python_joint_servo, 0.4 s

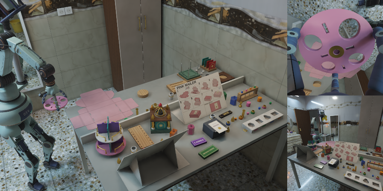R joints 12 19 98 1 58 -145, 476 -98 277, -1 0 -100, -68 73 1, 142, tips 0 -82 146, 75 44 143, -75 43 143. Torso joints 308. Base. Camera 1495 -1276 1271, -26 79 -56, 96 28 -4
arm.servo_j([0.204, 0.335, 1.709, 0.024, 1.019, -2.533])
arm.gripper.move(0.142)
arm.move_thumb(0.000, -0.082, 0.146)
arm.move_index(0.075, 0.044, 0.143)
arm.move_middle(-0.075, 0.043, 0.143)
torso.move(0.308)
base.move(0.000, 0.000, 0.000)

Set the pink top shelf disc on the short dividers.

arm.servo_j([0.200, 0.334, 1.709, 0.021, 1.019, -2.528])
arm.gripper.move(0.139)
arm.move_thumb(0.002, -0.066, 0.150)
arm.move_index(0.055, 0.031, 0.150)
arm.move_middle(-0.058, 0.033, 0.149)
base.move(-0.002, -0.042, -0.087)
